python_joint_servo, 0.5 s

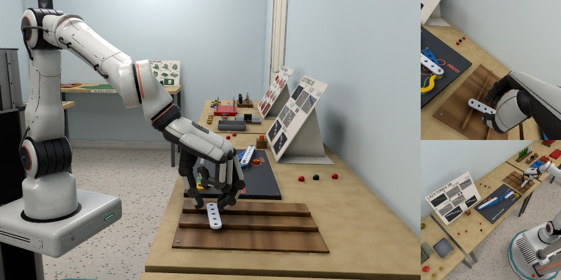R joints 20 4 107 25 51 -78, 620 -81 49, 4 2 -100, 92 38 5, 28, tips 21 42 176, 33 91 178, 9 91 178, -14 57 94, -30 55 84. Torso joints 300. Base. Camera 937 -797 372, -40 89 -24, 91 41 1
arm.servo_j([0.347, 0.069, 1.869, 0.433, 0.898, -1.361])
arm.gripper.move(0.028)
arm.move_thumb(0.021, 0.042, 0.176)
arm.move_index(0.033, 0.091, 0.178)
arm.move_middle(0.009, 0.091, 0.178)
arm.move_ring(-0.014, 0.057, 0.094)
arm.move_little(-0.030, 0.055, 0.084)
torso.move(0.300)
base.move(0.000, 0.000, 0.000)

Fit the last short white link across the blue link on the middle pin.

arm.servo_j([0.349, 0.070, 1.867, 0.430, 0.893, -1.361])
arm.gripper.move(0.029)
arm.move_index(0.034, 0.091, 0.178)
